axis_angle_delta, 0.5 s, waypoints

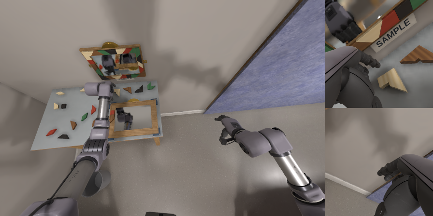R 396 -305 140, 0 0 -100, 100 0 0, 96, tips 15 -12 123, 26 105 124, 5 106 125, -16 106 122, -40 102 103. L 646 402 57, 0 0 -100, -98 -17 0, 70, tips 15 11 123, 26 -105 125, 5 -44 75, -11 -40 66, -27 -37 59. Base. Head 4 65. Camera 220 4 759, 42 3 -91, 7 -100 0

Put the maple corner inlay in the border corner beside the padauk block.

left position: 1.0 1.9 -1.2; rotation: 0.94 0.03 0.35 11.8; gripper: 4.2; thumb: 0.0 -2.2 -0.9; index: -0.2 1.8 -0.1; middle: 0.0 0.0 0.0; ring: 0.0 0.0 0.0; little: 0.0 0.0 0.0
base: 0.0 0.0 0.0
